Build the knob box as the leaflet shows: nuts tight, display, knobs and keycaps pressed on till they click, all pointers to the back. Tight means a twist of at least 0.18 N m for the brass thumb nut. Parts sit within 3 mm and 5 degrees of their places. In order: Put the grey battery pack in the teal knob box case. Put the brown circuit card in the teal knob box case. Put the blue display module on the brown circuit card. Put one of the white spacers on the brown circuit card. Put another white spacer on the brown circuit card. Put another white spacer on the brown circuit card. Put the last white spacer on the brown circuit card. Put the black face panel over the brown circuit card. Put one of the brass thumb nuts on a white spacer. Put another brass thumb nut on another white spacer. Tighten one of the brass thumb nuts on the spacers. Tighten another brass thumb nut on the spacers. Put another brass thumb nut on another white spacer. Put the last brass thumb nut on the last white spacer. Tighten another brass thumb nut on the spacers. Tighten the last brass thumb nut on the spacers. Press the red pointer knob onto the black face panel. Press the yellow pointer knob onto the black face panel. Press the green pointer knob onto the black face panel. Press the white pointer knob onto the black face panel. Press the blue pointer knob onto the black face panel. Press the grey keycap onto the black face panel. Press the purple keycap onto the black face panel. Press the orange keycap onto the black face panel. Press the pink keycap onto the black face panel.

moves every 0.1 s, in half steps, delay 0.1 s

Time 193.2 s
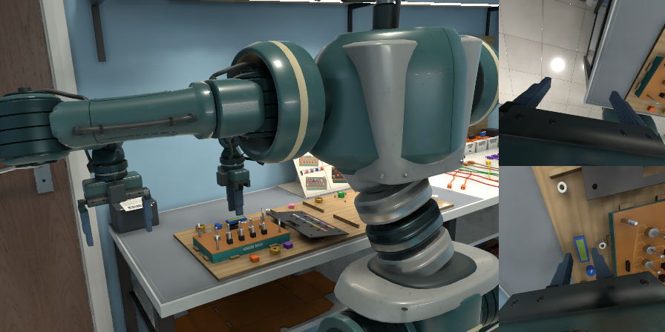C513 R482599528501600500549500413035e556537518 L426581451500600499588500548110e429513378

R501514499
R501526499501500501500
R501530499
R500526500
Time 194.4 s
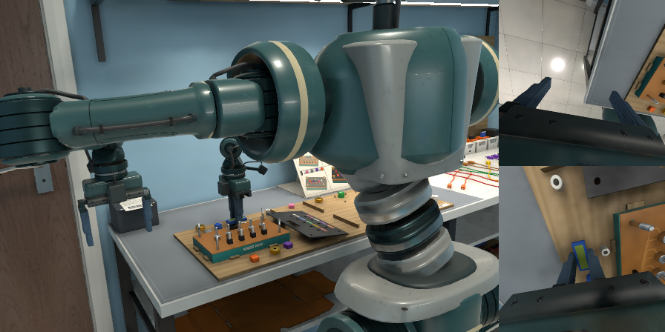C513 R482605528501600501549501413021e556540517 L426581451500600499588500548110e429513378

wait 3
R500480500
R500460497
R499456489
R500464479
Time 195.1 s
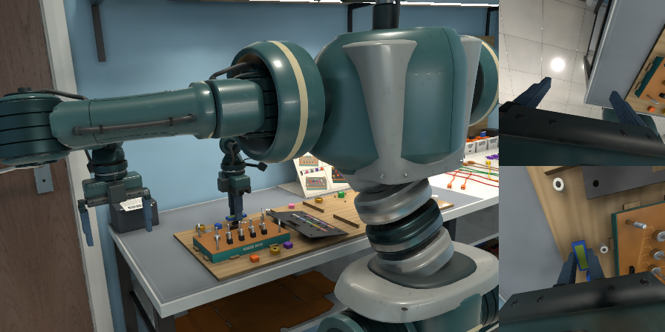C513 R482602527500600501549501413021e557539518 L426581451500600499588500548110e429513378

R498464455
R497458432
R496458418
R498464419e490502491
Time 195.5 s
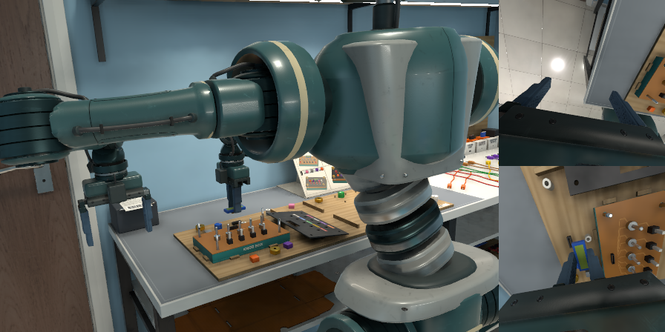C513 R482593519500600501549501413021e557537520 L426581451500600499588500548110e429513378

R498476434e487506488
R498490449
R497520473
R500544492
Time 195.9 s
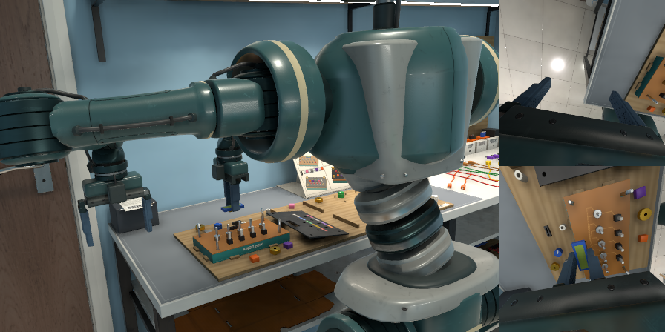C513 R481588504500600501549501413021e555538518 L426581451500600499588500548110e429513378

R500540500
hold
R500502500
hold
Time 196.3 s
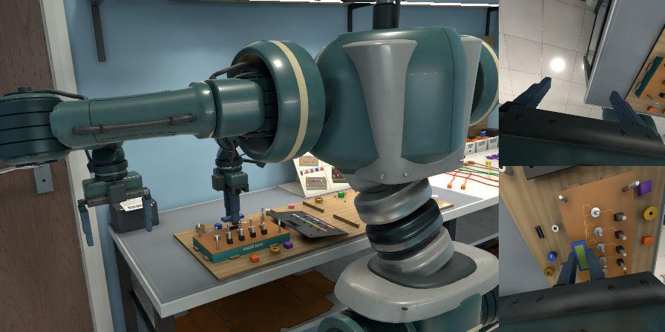C513 R481594503500600501549501413021e555540516 L426581451500600499588500548110e429513378

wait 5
R500508500
R499514499
R499516499
R500512500
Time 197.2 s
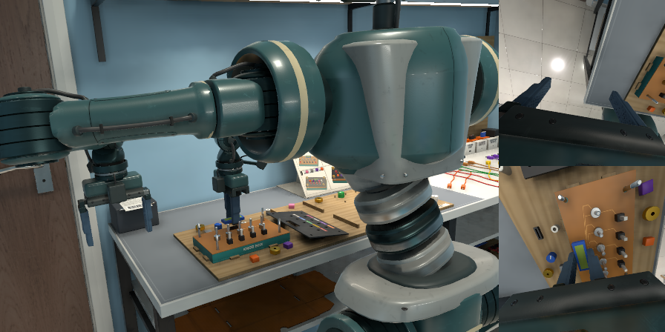C513 R481596503500600501549501413021e555541516 L426581451500600499588500548110e429513378

R500510500
R500510500
R500512500
R500516500
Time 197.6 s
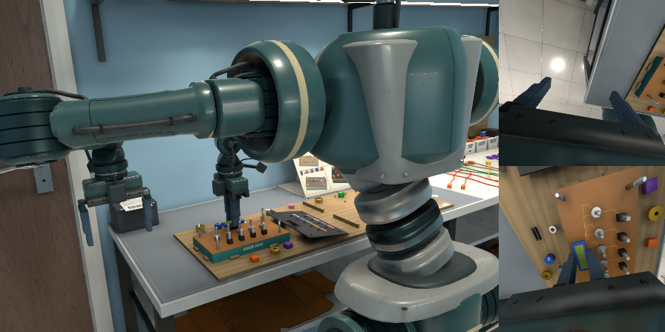C513 R481598503500600501549501413021e555542516 L426581451500600499588500548110e429513378

R500520500
R500520500
R500516500
hold
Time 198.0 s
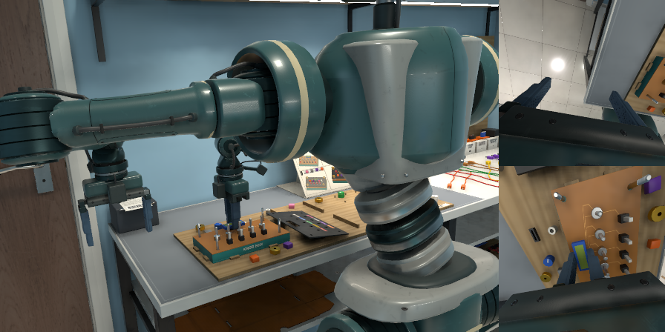C513 R481599503500600501549501413021e555542515 L426581451500600499588500548110e429513378

R500510500
R500504500
R500502500
hold
hold
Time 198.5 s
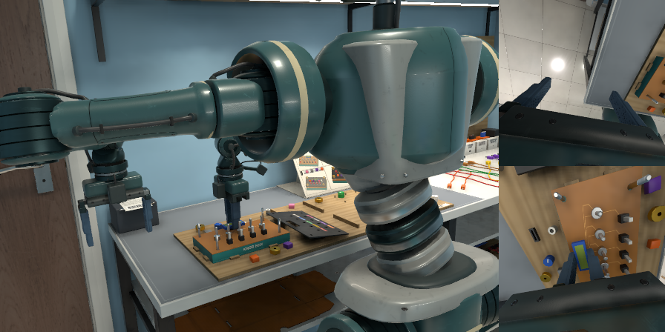C513 R481599503500600501549501413021e555542515 L426581451500600499588500548110e429513378

R500502500500500500515
R500502500500500500507
hold
hold
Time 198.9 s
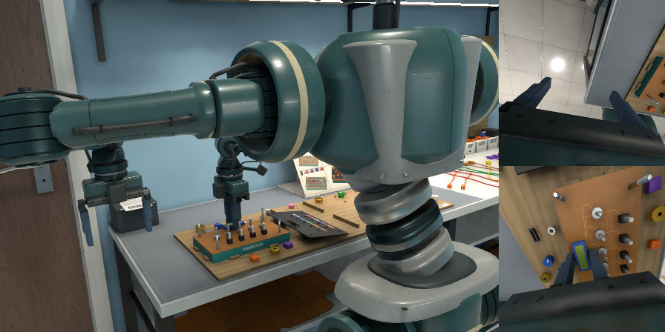C513 R481600503500600501549501413028e556542515 L426581451500600499588500548110e429513378

R500492500
R500480500
R501468501
R509458502
R534458510
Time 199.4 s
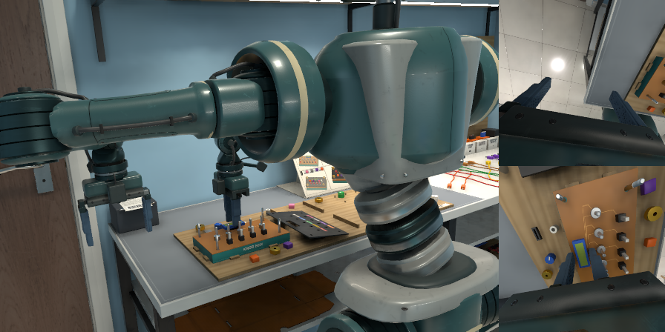C513 R481596503500600501549501413028e556541516 L426581451500600499588500548110e429513378

R573468521
R606480529e594514551
R622492532
R628500532
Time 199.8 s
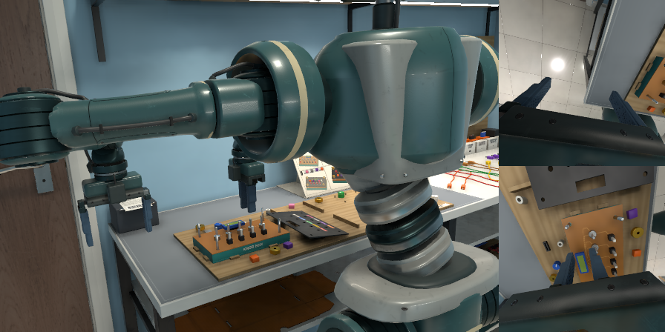C513 R495589507500600501549501413028e568540525 L426581451500600499588500548110e429513378

R629504534
R628506532
R626508531
R628510532
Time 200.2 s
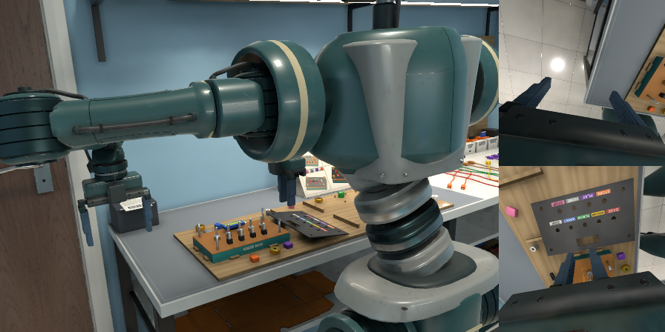C513 R521589514499600501549501413028e594542532 L426581451500600499588500548110e429513378

R629510534
R625508532
R626508534
R626508534
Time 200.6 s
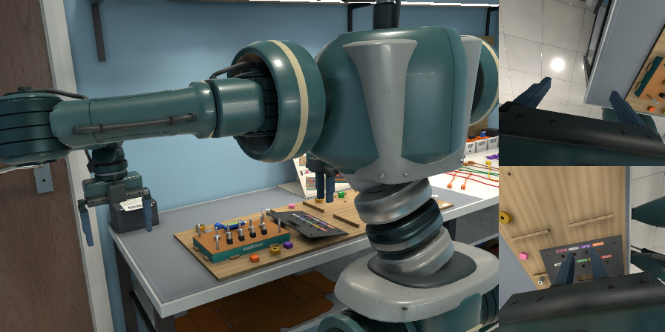C513 R547591521500600501549501413028e622538531 L426581451500600499588500548110e429513378

R625508532
R626508534
R625508532
R625508532500500497500
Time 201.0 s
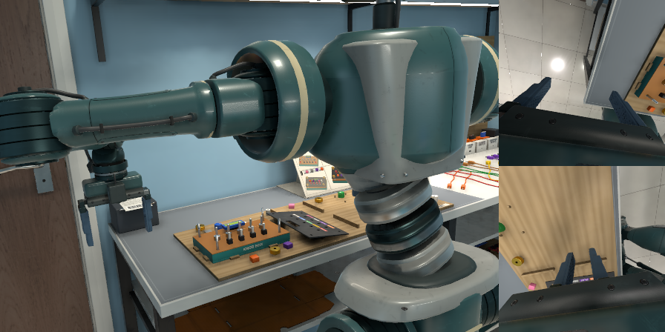C513 R574592529500600501549501413028e648529521 L426581451500600499588500548110e429513378

R623508534
R625508535
R625506535500500500500
R623508534
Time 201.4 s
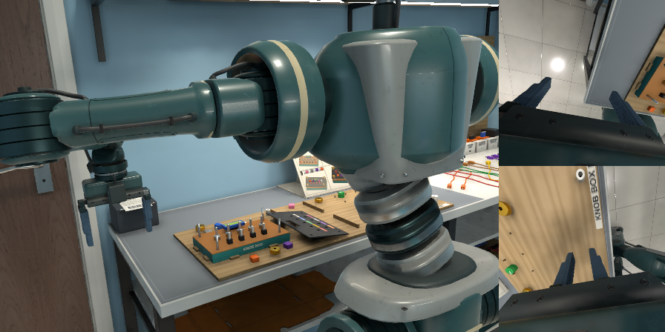C513 R600594536501600500549500413028e665516506 L426581451500600499588500548110e429513378

R619512533
R595516527
R560520517
R526516507
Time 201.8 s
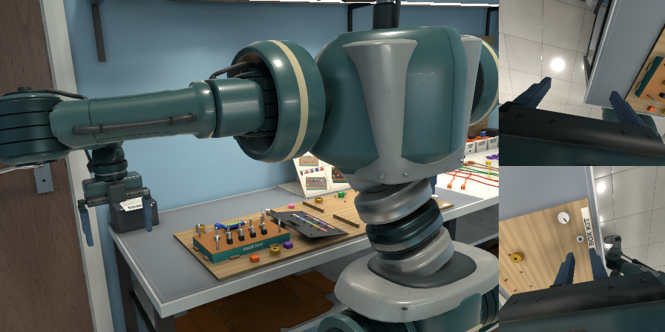C513 R624596542501600500549500413028e671506495 L426581451500600499588500548110e429513378

R509508502
R503502500
hold
hold
hold
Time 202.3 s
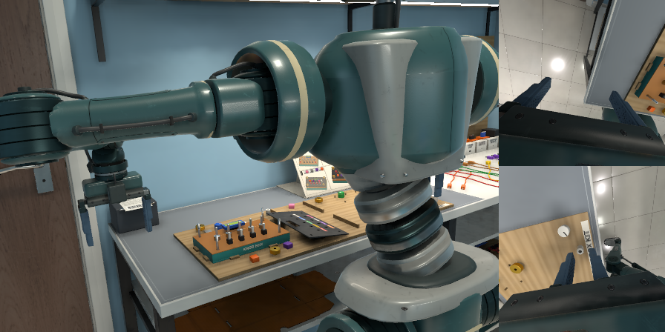C513 R628598543501600500549500413028e671506495 L426581451500600499588500548110e429513378

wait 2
R496512504
R495524506
R496534504
R499534501
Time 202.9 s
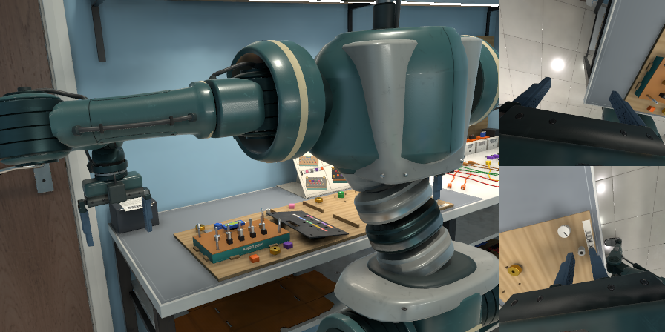C513 R627602544501600500549499413028e671507496 L426581451500600499588500548110e429513378

R500524500
R500512500
hold
hold
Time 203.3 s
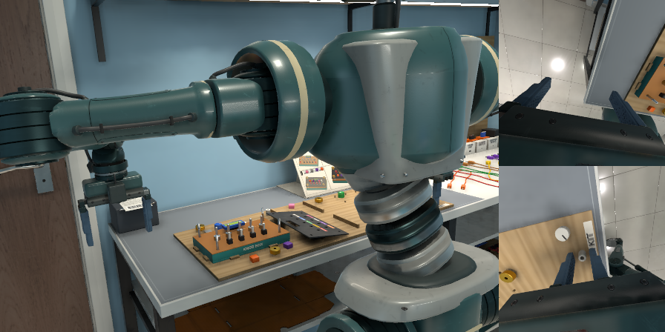C513 R627606544501600500549499413028e670509498 L426581451500600499588500548110e429513378

R500500500500498500472
hold
R500500500500500500500
hold
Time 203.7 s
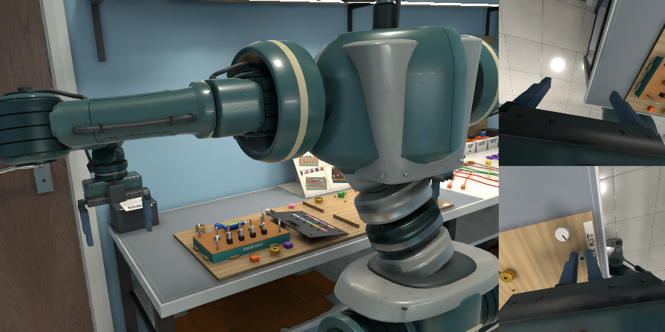C513 R627606544501600500550499413013e670509498 L426581451500600499588500548110e429513378

hold
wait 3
R500486500
R499472499
R483470492
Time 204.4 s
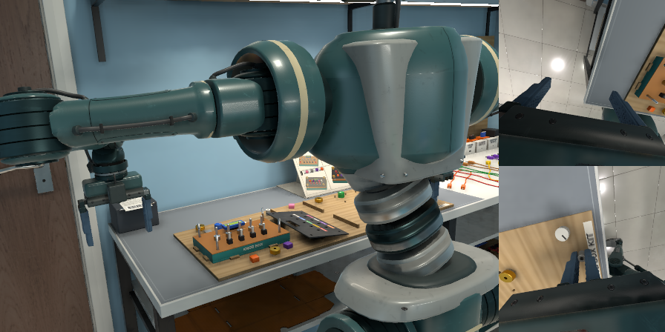C513 R627605544501600500550499413012e670509498 L426581451500600499588500548110e429513378

R461476483
R429478471
R403480458
R386482450
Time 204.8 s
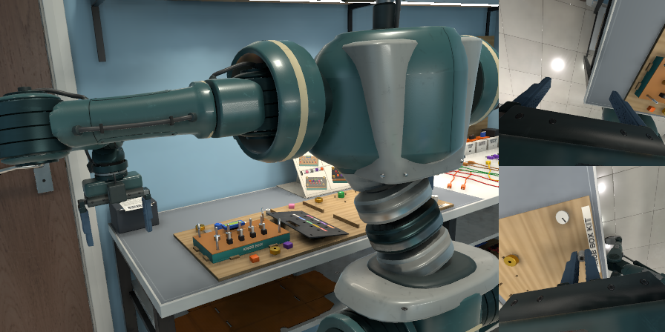C513 R619599541501600500550500413012e670509498 L426581451500600499588500548110e429513378

R387484452
R384484452
R384482452e444554565
R384482452
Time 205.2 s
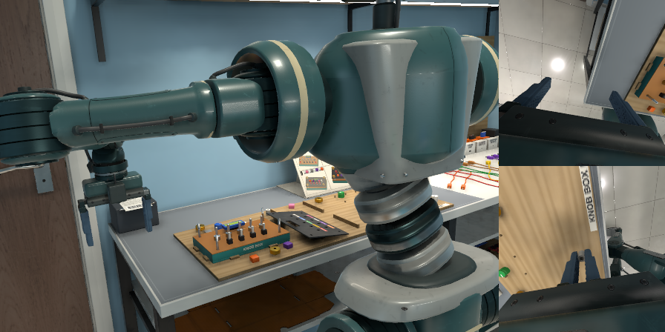C513 R595596531501600501550500413012e663519508 L426581451500600499588500548110e429513378

R386482453
R386484450
R384484452
R386484453
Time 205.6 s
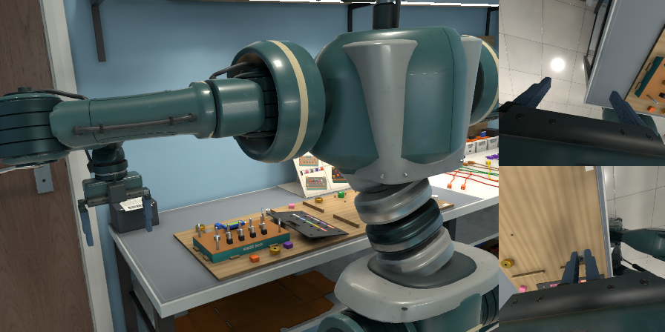C513 R571592520501600501550500413012e645531522 L426581451500600499588500548110e429513378

R384484452
R386484453
R386484453500498500500
R386482453
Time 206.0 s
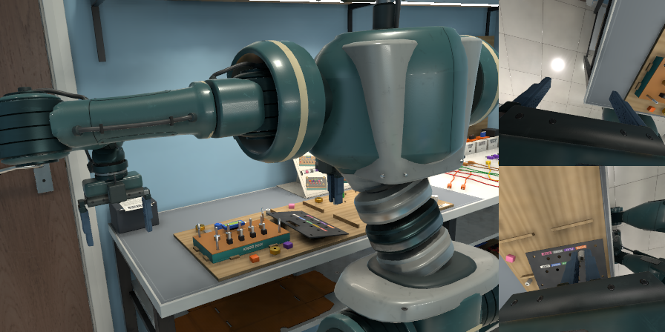C513 R546589510501600501549500413012e618541531 L426581451500600499588500548110e429513378

R386482450e363486508
R386484450499500501500e368474499
R392488456
R422496467
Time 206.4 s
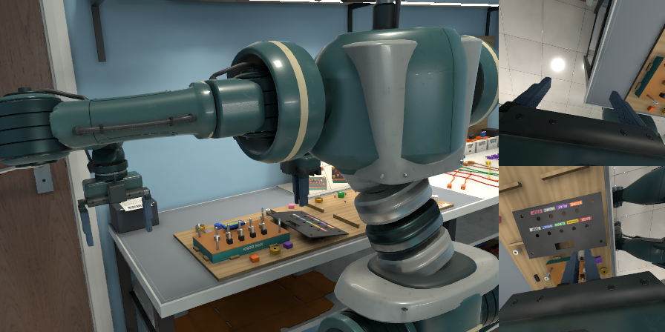C513 R522585500502600501550500413012e589540532 L426581451500600499588500548110e429513378

R455504481
R480506492
hold
hold
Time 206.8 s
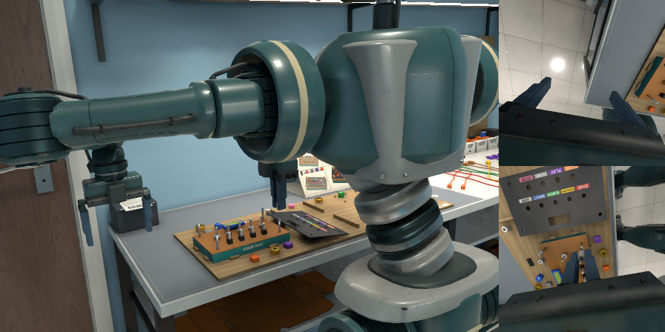C513 R511585494501600500550500413012e576540529 L426581451500600499588500548110e429513378

hold
R500500500
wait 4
R499516501
R499530501
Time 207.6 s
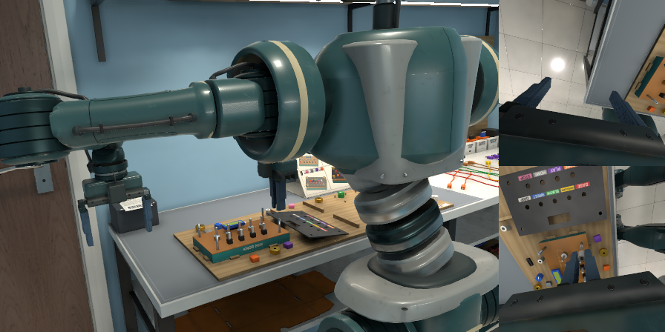C513 R511585494501600500550500413012e576540529 L426581451500600499588500548110e429513378

R501530501
R500518500
R500512500
R500512500
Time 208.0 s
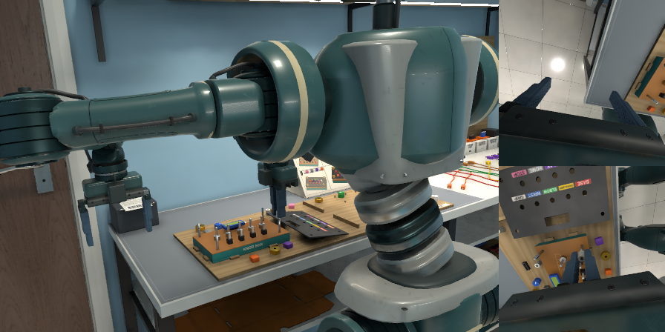C513 R510590495501600500550500413012e577542528 L426581451500600499588500548110e429513378

hold
hold
hold
R499510499
